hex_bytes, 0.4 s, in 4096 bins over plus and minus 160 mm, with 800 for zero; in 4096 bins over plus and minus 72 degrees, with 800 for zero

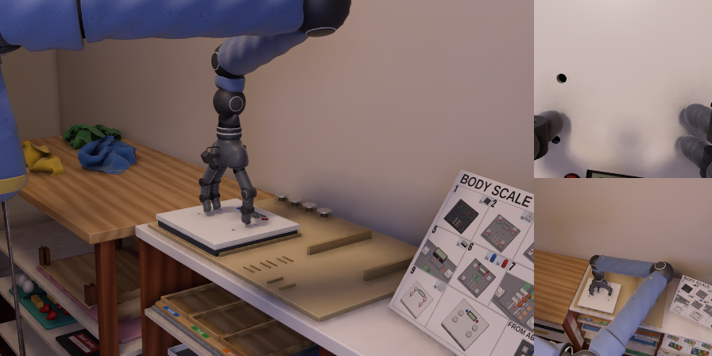R -85 514 1632, 0 100 1, -70 -1 72, 104, tips 0 -63 178, 15 63 179, -15 63 179. Base. Camera 588, 0 26 97, 100 -2 0

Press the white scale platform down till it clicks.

7EF7EA90980180087239D8007F27F780082C7F58008297F5800800800
